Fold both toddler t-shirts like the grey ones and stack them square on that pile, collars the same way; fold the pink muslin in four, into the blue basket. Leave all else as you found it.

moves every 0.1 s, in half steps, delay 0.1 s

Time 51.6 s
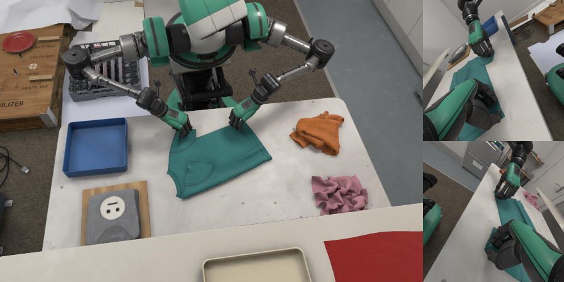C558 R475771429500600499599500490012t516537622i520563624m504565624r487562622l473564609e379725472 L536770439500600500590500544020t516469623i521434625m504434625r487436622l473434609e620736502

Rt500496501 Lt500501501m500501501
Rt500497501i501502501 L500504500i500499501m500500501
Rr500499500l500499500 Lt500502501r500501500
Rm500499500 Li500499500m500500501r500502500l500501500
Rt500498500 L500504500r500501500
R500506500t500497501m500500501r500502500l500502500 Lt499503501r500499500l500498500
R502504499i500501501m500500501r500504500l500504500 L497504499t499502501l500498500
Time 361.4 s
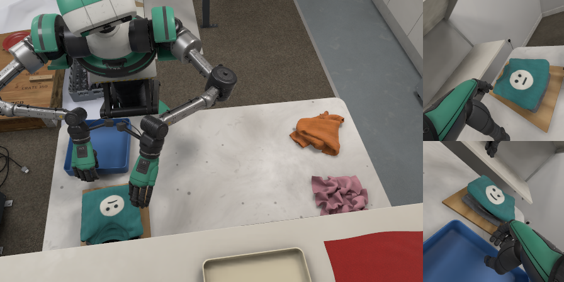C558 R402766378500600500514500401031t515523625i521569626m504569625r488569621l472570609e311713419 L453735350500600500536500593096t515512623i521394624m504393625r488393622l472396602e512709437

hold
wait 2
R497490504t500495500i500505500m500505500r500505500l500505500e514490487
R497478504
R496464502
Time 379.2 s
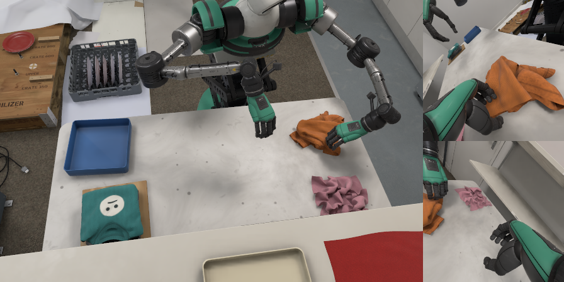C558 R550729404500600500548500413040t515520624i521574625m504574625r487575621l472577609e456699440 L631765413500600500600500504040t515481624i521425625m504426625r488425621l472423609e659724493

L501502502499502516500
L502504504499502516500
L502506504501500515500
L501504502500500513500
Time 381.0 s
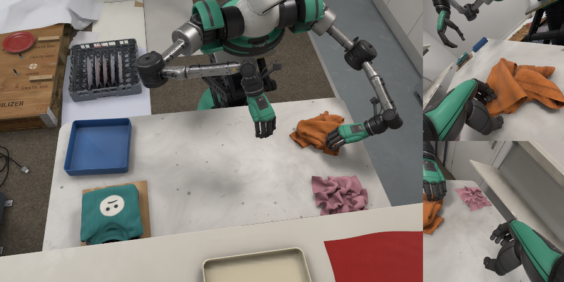C558 R550729404500600500548500413040t515520624i521574625m504574625r487575621l472577609e456699440 L630768414483598500598517503040t515481624i521425625m504426625r488425621l472423609e658728493

L500502500
L500504500
Li500501500
hold
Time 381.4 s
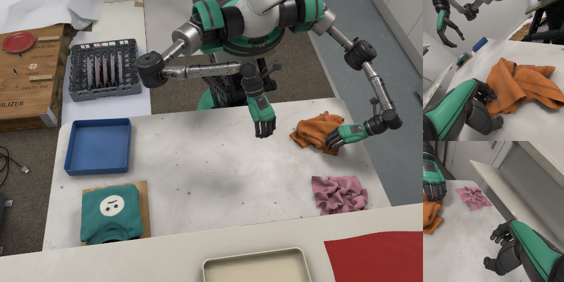C558 R550729404500600500548500413040t515520624i521574625m504574625r487575621l472577609e456699440 L630769414483598499598517503040t515481624i521425625m504426625r488425621l472423609e658728493

L498504501
Lt500500501
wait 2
Lt500498500i500501500r500504500l500504500
L498506501t500493499i500504500m500502500r500506500l500506500
L496504502t501487497i500507499m500503499r500506500l500506500
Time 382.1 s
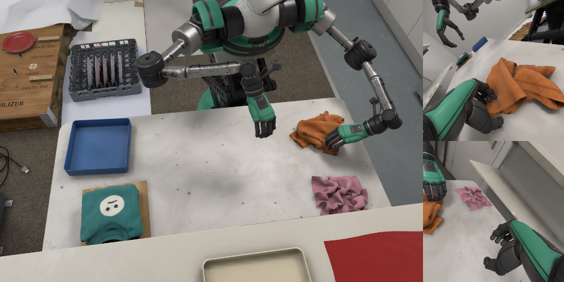C558 R550729404500600500548500413040t515520624i521574625m504574625r487575621l472577609e456699440 L630769414483599499599517503040t515481625i521427625m504426625r488427621l472425609e658728493

Lt502479495i500511498m500506499
L498502501t502480495i500511498m500506499r500503500l500503500
L498500501t501483495i500511497m500507499r500503500l500503500
L496500500t501486495i500510497m500507499r500504500l500505500
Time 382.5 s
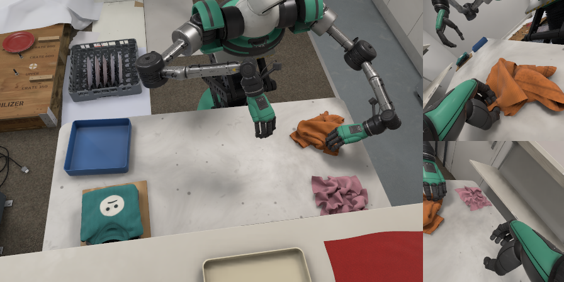C558 R550729404500600500548500413040t515520624i521574625m504574625r487575621l472577609e456699440 L630769414483599500598517503010t517460620i521437624m504432624r488432621l472430609e658729493

L496502500t500493498i500507498r500505500l500505500
Lm500504500r500505500l500504500
L498502501t500497499i499506499r500504500l500504500
L496502502t500495499i499507499m500503500r500503500
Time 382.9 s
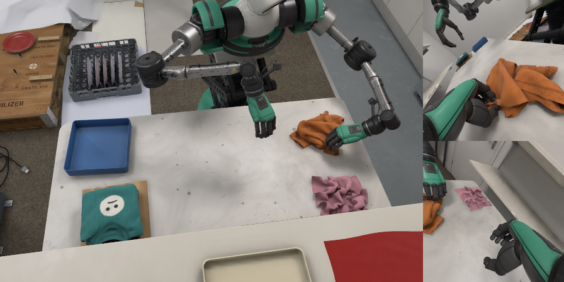C558 R550729404500600500548500413040t515520624i521574625m504574625r487575621l472577609e456699440 L629770414483598500598517503001t517455619i521440623m504438623r488438621l472436609e658729493

L496504500t500496499r500503500l500503500
Lt501490496i500509497m500504499
L496502500t501490496i500509497r500503500l500502500
Lt502485494i500512496m500505499
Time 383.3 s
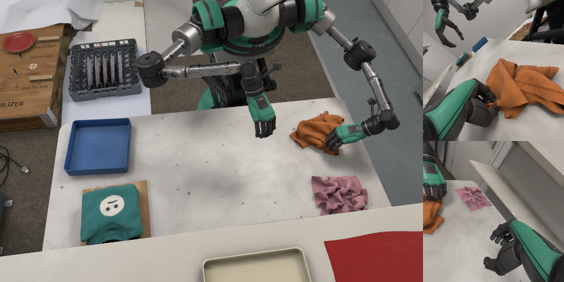C558 R550729404500600500549500413040t515520624i521574625m504574625r487575621l472577609e456699440 L628770414483598499598517503000t517456620i521441624m504440623r488441621l472439609e657729493

L496504502t502485493i499513496l500502500
L496504502t502483492i499515495m500505499r500501500
Lt502482491i499516494m501505498r500502500l501502500
L497504499t502481491m501505498l501502500
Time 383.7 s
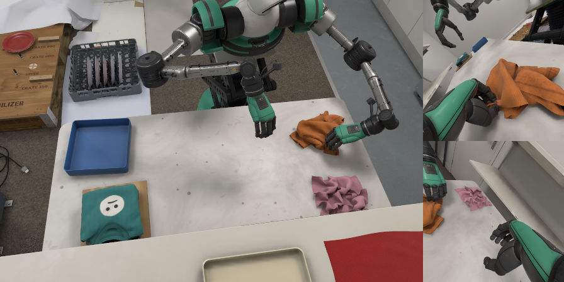C558 R550729404500600500548500413040t515520624i521574625m504574625r487575621l472577609e456699440 L628769414483598499598517503000t517455620i521441625m504443623r488443621l472441609e658729493

L496504500i499517494m500505498r500502500
Ll500502500
Lt502480490m500506498
Li499518493r500501500
Lm501506498l500501500
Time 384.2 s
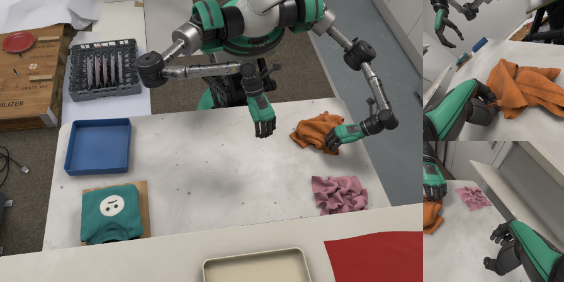C558 R550729404500600500548500413040t515520624i521574625m504574625r487575621l472577609e456699440 L627769414483598499598517503000t517455621i521441625m504444624r488446622l472444609e657729493

Lt502479490r500502500
hold
Ll500501500
L500504500t502479489m500506497
Li499519492
Lm500507497
L500498500
L499494498
L497490499500500496500
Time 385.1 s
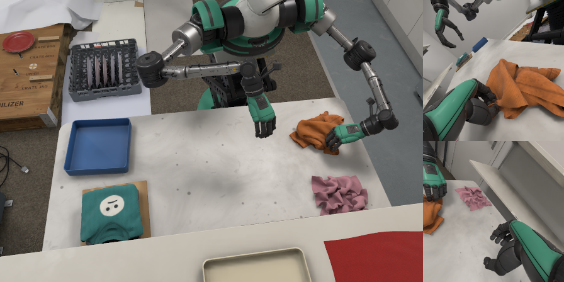C558 R550729404500600500548500413040t515520624i521574625m504574625r487575621l472577609e456699440 L627769414483598500598517503000t517455621i521441625m504444624r488447622l472445609e657729493

L495478498499500494500t502478489r500501500
L495464498499500494500
L493456499501500493500
L488454499500500491500l500501500
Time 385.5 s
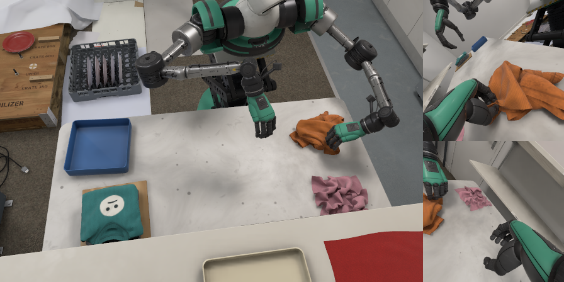C558 R550729404500600500548500413040t515520624i521574625m504574625r487575621l472577609e456699440 L626765413486599499599514503000t517455621i521440625m504445624r488448622l472445609e658727493

L484454499500500491500
L482454500500500491500
L480454500500500491500
L477456502500502491500
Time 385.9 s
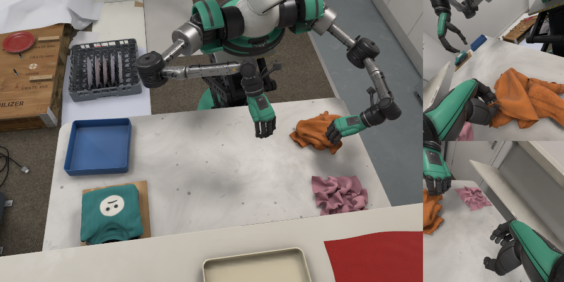C558 R550729404500600500548500413040t515520624i521574625m504574625r487575621l472577609e456699440 L624755413493600500600507503000t517455621i521440625m504445624r488448622l472446609e658723491

L477460502501500493500
L479468503499500494500
L484476503500500496500e500484496
L487484502501500497500
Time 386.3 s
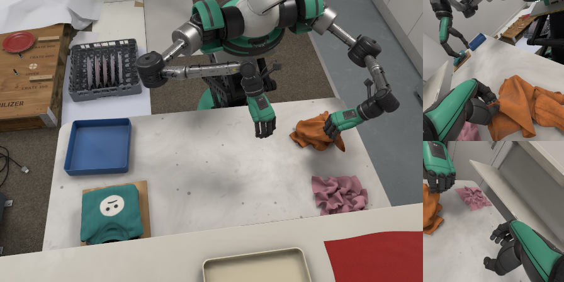C558 R550729404500600500548500413040t515520624i521574625m504574625r487575621l472577609e456699440 L619746413499600500600501503000t517455621i521440625m504445624r488448622l472446609e658720489

hold
hold
hold
hold
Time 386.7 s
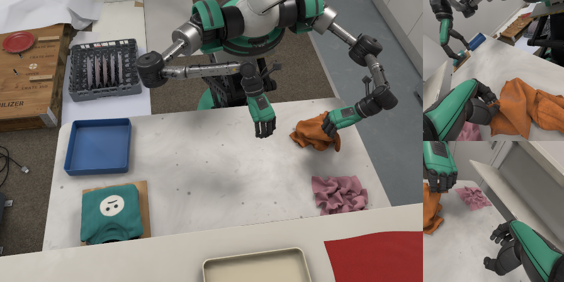C558 R550729404500600500548500413040t515520624i521574625m504574625r487575621l472577609e456699440 L618744414500600500600500502000t517455621i521440625m504445624r488448622l472446609e657718489

hold
hold
hold
hold
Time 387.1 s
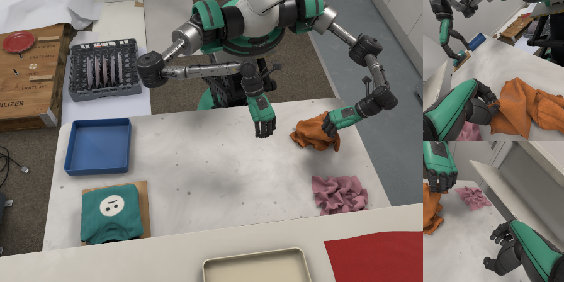C558 R550729404500600500548500413040t515520624i521574625m504574625r487575621l472577609e456699440 L618744414500600500600500503000t517455621i521440625m504445624r488448622l472446609e657718489

hold
R494500501 L495490503
R485500501500498500500 L488480503
R471498500 L479466503499498498500
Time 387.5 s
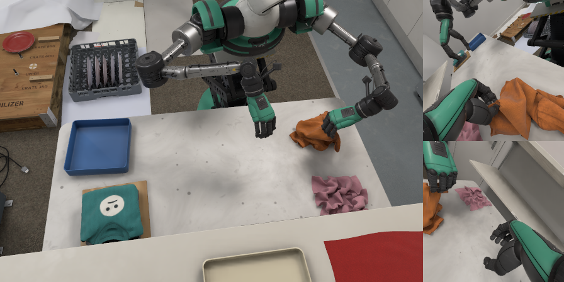C558 R550729404500600500548500413040t515520624i521574625m504574625r487575621l472577609e455699441 L617744414500600500600500503000t517455621i521440625m504445624r488448622l472446609e657718489

R462498500500498500500 L473456504500496500500
R454498502500496500500 L466448503498496501500
R449498500500494500500 L461446501498496501500
R447498501 L458450500500494500500
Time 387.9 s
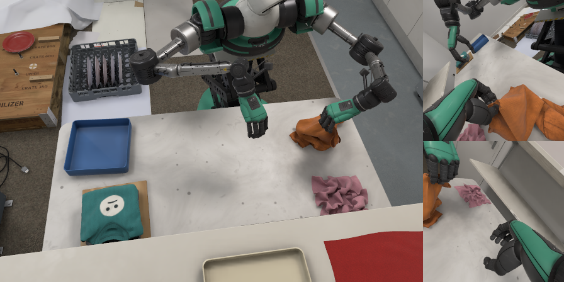C558 R542729404500600500550500414040t515520624i521574625m504574625r487575621l472577609e449700446 L612735414500600500600500505000t517455621i521440625m504445624r488448622l472446609e657715487

R447500501500496500500 L457454498
R449500500500496500500 L457462498500496500500
R447500501500496500500 L456470496500494500500e489482485
R448498502500494500500 L454480497500494500500e487486486
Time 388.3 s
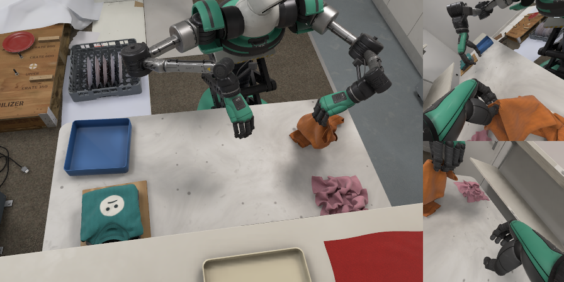C558 R531729403500600500553500415040t515520624i521574625m504574625r487575621l472577609e440701455 L603725414500600500600500508000t517455621i521440625m504445624r488448622l472446609e653712483

R448498502 L452488496500494500500e485492487
R448498502500496500500 L448494494498492501500
R448502502500496500500 L447500492498490501500
R450502502500494500500 L446502488498488501500
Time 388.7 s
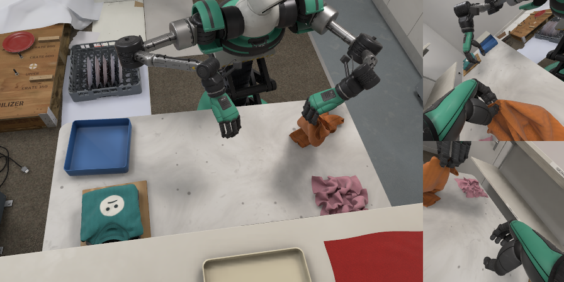C558 R519729404500600500556499417040t515520624i521574625m504574625r487575621l472577609e434701465 L592723412501600500599500514000t517455621i521440625m504445624r488448622l472446609e650709480

R448502502501494502500 L444504485500488500500
R446502503501496502500 L441504484500488500500
R448502502500496500500 L440506482498486501500
R449502504500494500500 L442506481498486501500
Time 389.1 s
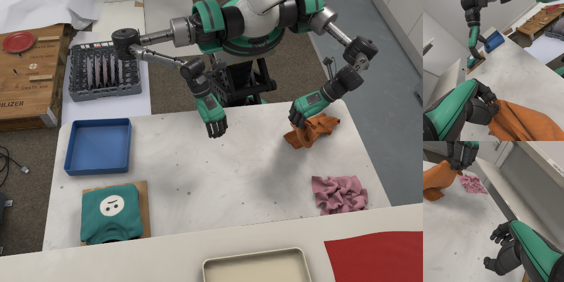C558 R508729404500600500559500420040t515520624i521574625m504574625r487575621l472577609e429701475 L580723409501600500597499522000t516455621i521440625m504445624r488448622l472446609e645709475

R449504504500494500500 L447506481500488500500
R449506504500496500500e490506540 L450508479500488500500e473490484
R447506505502496499500 L452512478498486501500
R449504504502494499500 L454514478498484501500
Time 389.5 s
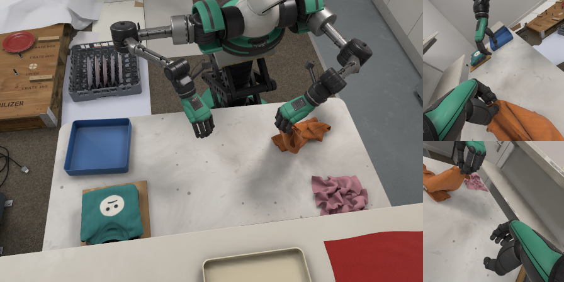C558 R497730404500600499562500422040t515520624i521574625m504574625r487575621l472577609e426701484 L568725404501600500595499532000t516455621i521440625m504445624r488448622l472446609e638708471

R449506504500494500500 L454520478498484501500
R449506504500494500500 L458526476498484501500
R449506504501494502500 L460530472500484500500
R448506502501494502500 L459532471500486500500
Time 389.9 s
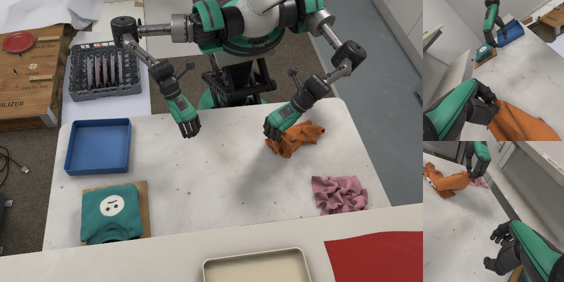C558 R485732405501600500566499425040t515520624i521574625m504574625r487575621l472577609e425702492 L558730399500600500590500543000t516455621i521440625m504444624r488448622l472446609e632708468

R450506502500494500500 L462536471498486501500
R454506502500496500500 L467536473498486501500
R460504504500496500500 L471532476498488501500
R470504503 L480524481498490501500
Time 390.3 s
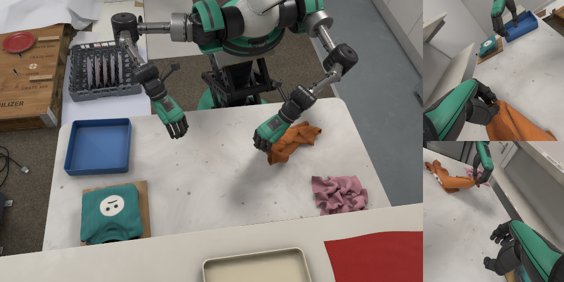C558 R474733405500600500569500427040t515520624i521574625m504574625r487575621l472577609e425702497 L550737392500600500585500552000t516455621i521440625m504444624r488448622l472446609e624710465

R480502500500498500500 L488516488
R491500500 L494506496500498500500
L499502498
hold
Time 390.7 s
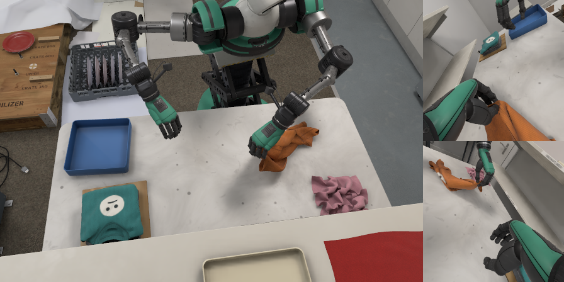C558 R470734406500600500570500429040t515520624i521574625m504574625r487575621l472577609e425702499 L547741389500600500583500556000t516455621i521440625m504444624r488448622l472446609e620711464

hold
hold
hold
R502498499
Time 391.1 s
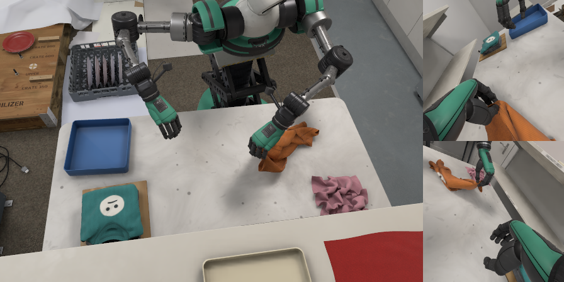C558 R470734406500600500570500429040t515520624i521574625m504574625r487575621l472577609e425702499 L547741389500600500583500556000t516455621i521440625m504444624r488448622l472446609e620711464

R503496501
hold
hold
hold
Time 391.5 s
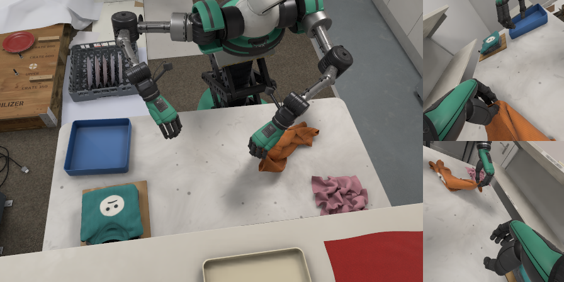C558 R470733406500600500570500429040t515520624i521574625m504574625r487575621l472577609e425702499 L547741389500600500583500556000t516455621i521440625m504444624r488448622l472446609e620711464

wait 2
R502500499 L503498501
R508500498 L507498501499498498500 B500499498
R516498497500498500500 L514498502 B500497496
R522498496500496500500 L524500504500496500500e525498506 B500495493
R529500495500496500500 L533500504e533500509 B500493491
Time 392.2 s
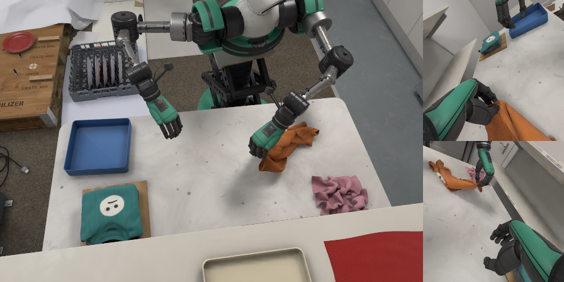C558 R471733405500600500570500429040t515520624i521574625m504574625r487575621l472577609e424702498 L548741389501600500582500557000t516455621i521440625m504444624r488448622l472446609e621711464

R537500494500496500500 L540500505500496500500e536502511 B499491489
R545500492500494500500 L547500506500494500500 B499490486
R551500491500494500500 L553498510500494500500 B499489484
R557500490500494500500 L562498508500494500500 B499487483
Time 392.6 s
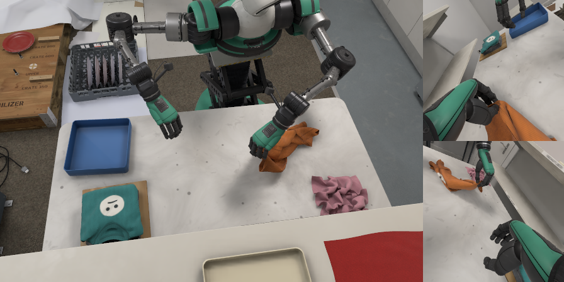C558 R470733406500600500570500429040t515520624i521574625m504574625r487575621l472577609e419702496 L548741389500600499582500557000t516455621i521440625m504444624r488448622l472446609e623712463

R563500488500492500500 L568500508502492499500 B499486481
R565498487500492500500 L569500509502492499500 B499486479
R567498488500492500500 L571500510500492500500 B499485479
R570498489497492499500 L577498512500492500500e556502529 B499484479
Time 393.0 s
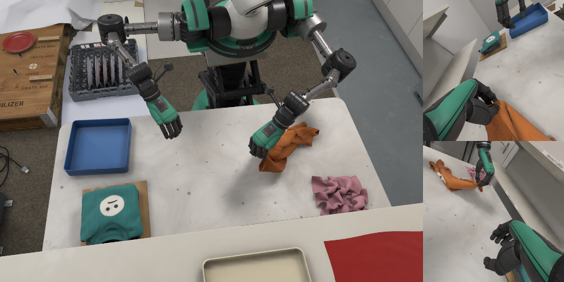C558 R471733405500600501570501429040t515520624i521574625m504574625r487575621l472577609e412701493 L547741389500600500582500557000t516455621i521440625m504444624r488448622l472446609e623714462

R572500488497490499500 L577498512502492499500e557498531 B499484478
R572500488500490500500 L576500511502490499500e553500532 B499484477
R569498487500492500500 L575500509502490499500 B499484478
R567498488499492498500 L573498510500492500500 B499484479
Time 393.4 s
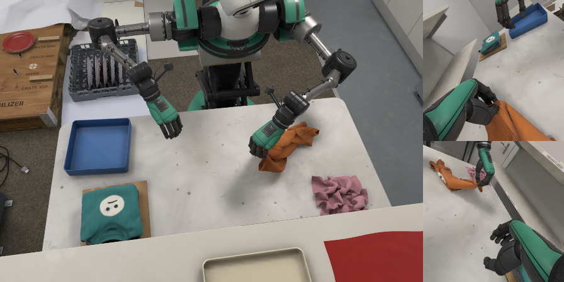C558 R470734406500600500570500429040t515520624i521574625m504574625r487575621l472577609e404702488 L547741390500600499582500557000t516455621i521440625m504444624r488448622l472446609e624714461

R566500489500492500500 L570500511500494500500 B499485480
R562498491500494500500 L566498509502494499500 B499486481
R557498490500494500500e514496456 L562500508502492499500 B500487482
R551500491500494500500 L554500507500494500500 B500488484
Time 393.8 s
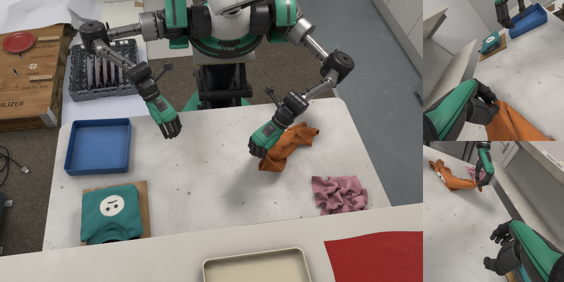C558 R470733406500600500570500428040t515520624i521574625m504574625r487575621l472577609e398702483 L547741389500600500583500556000t516455621i521440625m504444624r488448622l472446609e622715462

R544498490498494501500 L547500506500496500500 B499490486
R537500494 L540498505500496500500 B499492488
R530498497499496498500 L531496505500496500500e519492517 B500493491
R523498498 L523500502502496499500 B500495493
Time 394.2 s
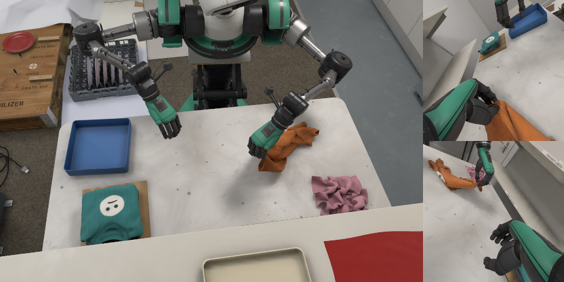C558 R470733406499600500570500428040t515520624i521574625m504574625r487575621l472577609e394702480 L547741389500600499583500556000t516455621i521440625m504444624r488448622l472446609e621716462

R512500497500498500500 L513500500 B500497496
R506500499 L507500501
hold
hold
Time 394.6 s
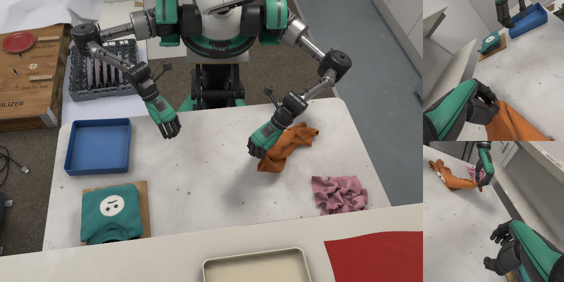C558 R470733406500600500570500429040t515520624i521574625m504574625r487575621l472577609e393702480 L547741389501600500583499556000t516455621i521440625m504444624r488448622l472446609e620714463

hold
hold
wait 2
L496502497
L491508491500498500500
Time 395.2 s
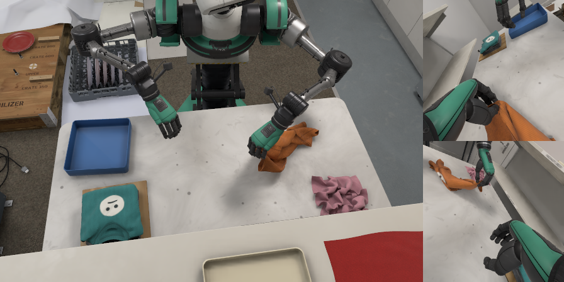C558 R470733406500600500570500429040t515520624i521574625m504574625r487575621l472577609e393702480 L547741389501600500583499556000t516455621i521440625m504444624r488448622l472446609e620714463

L484514485500496500500
L477520480500494500500
L473524475500494500500
L469528473498494501500
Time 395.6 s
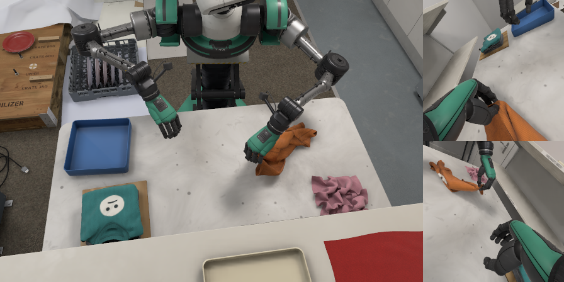C558 R470733406500600500570500429040t515520624i521574625m504574625r487575621l472577609e393702480 L543745385501600501581499559000t516455621i521440625m504444624r488448622l472446609e617716460

L468528471498494501500
L468528471500492500500
L467528472500492500500
L467528472498494501500
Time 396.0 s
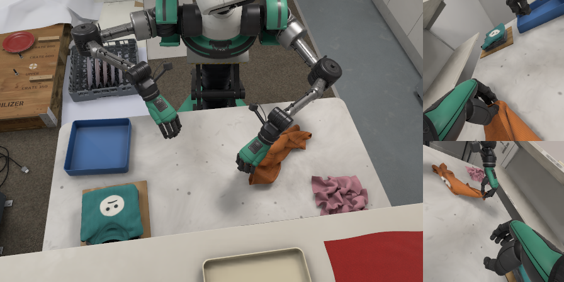C558 R470733406500600500570500429040t515520624i521574625m504574625r487575621l472577609e393702480 L536751379500600501578499563000t516455621i521440625m504444624r488448622l472446609e611718455

L468528471497494499500
L469528473497494499500
L467528473498494501500
L467528473498494501500
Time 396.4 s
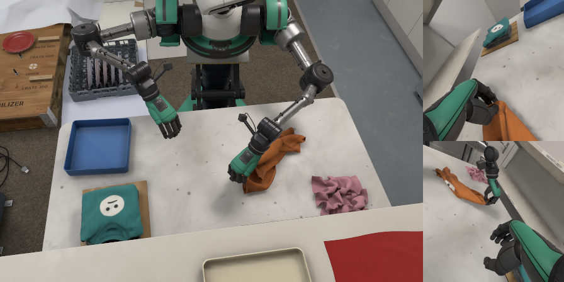C558 R470733406500600500570500429040t515520624i521574625m504574625r487575621l472577609e393702480 L529758372500600500575499566000t516455621i521440625m504444624r488448622l472446609e603720451

L471526476500494500500
L474522479
L480516485498496501500
L487510491
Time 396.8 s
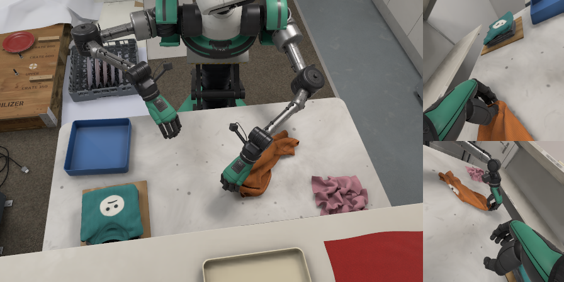C558 R470733406500600500570500429040t515520624i521574625m504574625r487575621l472577609e393702480 L523763367500600501573499569000t516455621i521440625m504444624r488448622l472446609e595721448

L494504496
hold
L500500500
hold
hold
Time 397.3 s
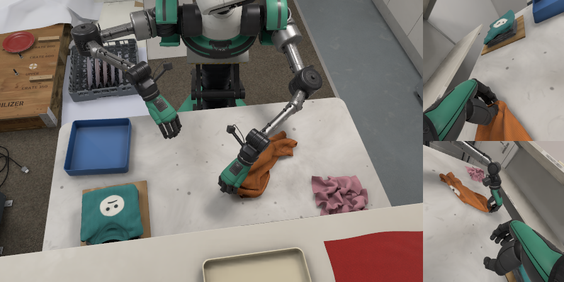C558 R470733406500600500570500429040t515520624i521574625m504574625r487575621l472577609e393702480 L522764366500600500572500570000t516455621i521440625m504444624r488448622l472446609e593722447

hold
L499498498
L496498495t502483492i499517494m501505498r500499500l500499500
L494496496t500499499i500506498m500497500r500492500l500494500
L496494495t499508502i500501499m500496501l499492500
L496492497t499517503i500494500m500490501r500487500l500487500
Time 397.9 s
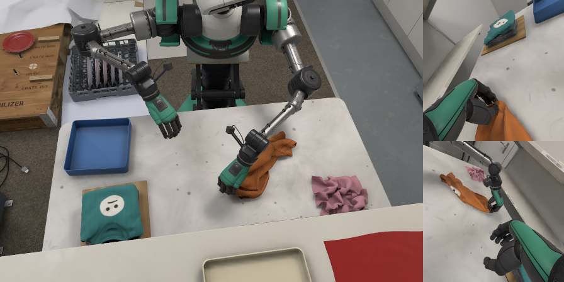C558 R470733406500600500570500429040t515520624i521574625m504574625r487575621l472577609e393702480 L521764365500600500572500570000t516455621i521441626m504444624r488446622l472445609e592722447

L498490501t499525503i500485500m500485501r500486500l499486500
Lm500488500r500488500l500491500
L500496500t500509500i500492500l501492500
Li500499500l501496500
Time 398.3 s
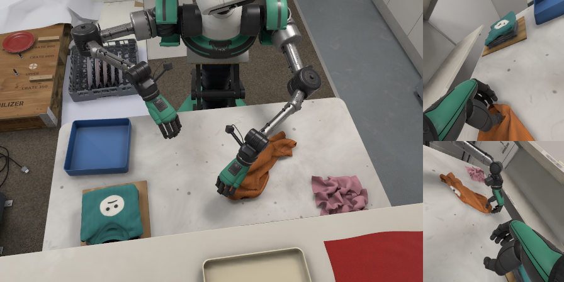C558 R470733406500600500570500429040t515520624i521574625m504574625r487575621l472577609e393702480 L521763365500600500572500570033t515477625i521429625m504430625r488430622l471430609e591721447

hold
Lt500499500
hold
L503492501e504488498
L503480501e504484498
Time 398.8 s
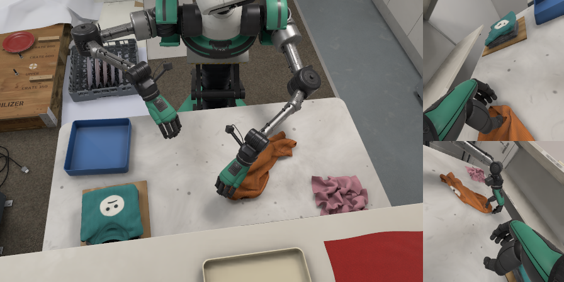C558 R470733406500600500570500429040t515520624i521574625m504574625r487575621l472577609e393702480 L521762365500600500572500570036t515479624i521428625m504428625r488428622l472426609e591721447

L504464500e503482496
L509452500
L517448499
L524452500
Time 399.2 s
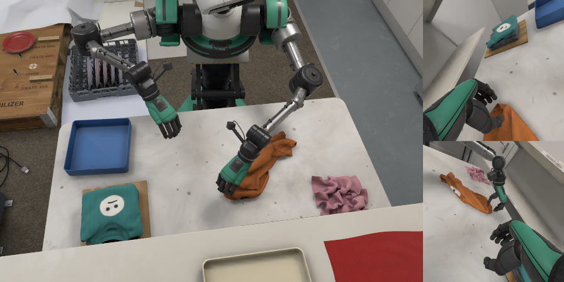C558 R470733406500600500570500429040t515520624i521574625m504574625r487575621l472577609e393701480 L522756365500600500572500570035t515478624i521428625m504428625r488428622l472426609e592717446

L538460502
L550464503
L563470503
L571474504502500499500
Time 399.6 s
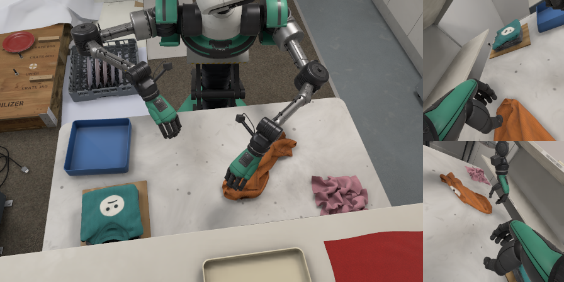C558 R470733406500600500570500429040t515520624i521574625m504574625r487575621l472577609e393701480 L530747365500600500572500570035t515478624i521428625m504428625r488428622l472426609e597714448

L577478503
L578482505
L576488506e543494521
L571494506e539494521
